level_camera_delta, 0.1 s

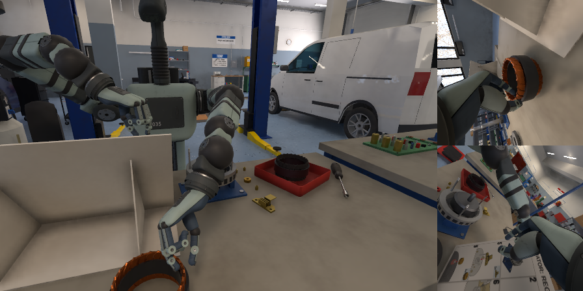R -187 142 512, 21 98 -3, 97 -21 -11, 8, tips 12 25 105, 13 54 106, 5 37 62, -8 34 55. L -58 309 289, 22 82 -53, 92 1 40, 7, tips 13 -26 105, 13 -53 105, 5 -36 62, -9 -34 55. Base. Camera 384, 0 33 95, 100 -1 0

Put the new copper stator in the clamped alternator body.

R500500500500500500499t500500500i500500499m500500500r500500500 L499511500500500500501t500500500i500500500m500500500r500500500 B500500500
